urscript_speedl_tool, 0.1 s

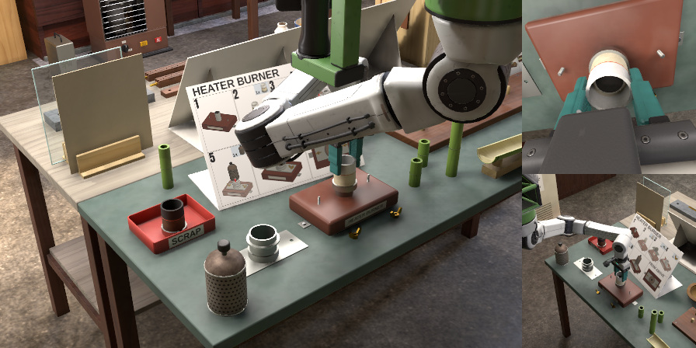R 172 795 1362, 0 100 0, 80 0 60, 49. Base. Camera 911, -1 51 86, 100 3 0

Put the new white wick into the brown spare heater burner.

speedl(in_tool([-0.001, 0.000, 0.047, 0.00, 0.00, 0.00]), a=5)
rq_move(137)
set_base([0.000, 0.000, 0.00])
